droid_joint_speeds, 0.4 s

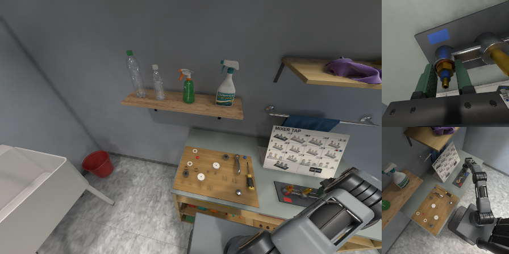R joints 52 67 57 0 55 136, 432 -470 75, 0 0 -100, 12 99 0, 34. Torso joints 554. Base. Camera 22 184 808, 72 16 -68, 21 -98 0

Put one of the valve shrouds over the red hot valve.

[-0.07, -0.35, 0.28, 0.00, 0.07, -0.32, 0.45, 0.000, 0.000, 0.000, 0.000]
